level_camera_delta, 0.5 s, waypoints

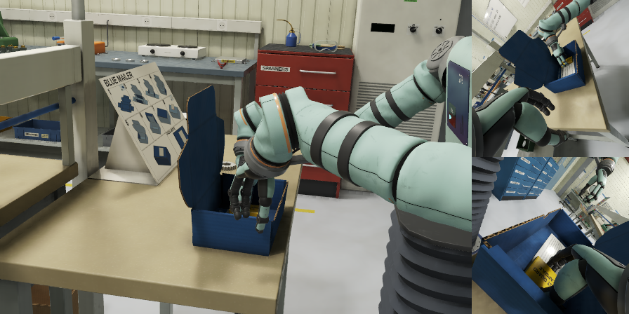R 43 433 1044, 0 100 0, -20 0 -98, 39, tips 13 12 104, 18 64 105, 3 64 105. L 38 314 714, -1 100 0, 46 0 -89, 40, tips 12 -13 105, 18 -66 105, 3 -66 105. Base. Camera 1255, 1 29 96, 100 -4 0

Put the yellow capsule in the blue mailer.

R500501500500500500509t500494500i500506500m500506500 L500500500500500500501t500500500i500501501m500500500 B500500500
